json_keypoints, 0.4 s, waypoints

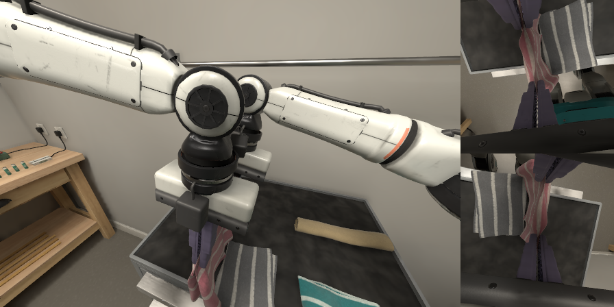R 405 108 1112, -13 19 -97, 8 98 18, 4. L 294 112 1117, -6 11 -99, -8 -99 -11, 3. Base. Head 15 28. Camera 158 24 1400, 85 23 -47, 26 -97 0
{"right": {"points": [420.4, 85.4, 1228.5, 404.0, 96.5, 1109.6, 406.0, 120.2, 1113.9]}, "left": {"points": [300.6, 97.9, 1236.2, 292.6, 100.0, 1115.9, 294.5, 123.2, 1118.5]}, "base": [0.0, 0.0, 0.000], "head": [0.263, 0.488]}

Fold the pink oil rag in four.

{"right": {"points": [421.5, 109.6, 1224.0, 406.8, 133.1, 1106.6, 408.6, 156.1, 1113.5]}, "left": {"points": [302.5, 118.9, 1231.3, 296.0, 137.1, 1112.2, 297.9, 160.3, 1118.1]}, "base": [0.0, -0.1, 0.000]}
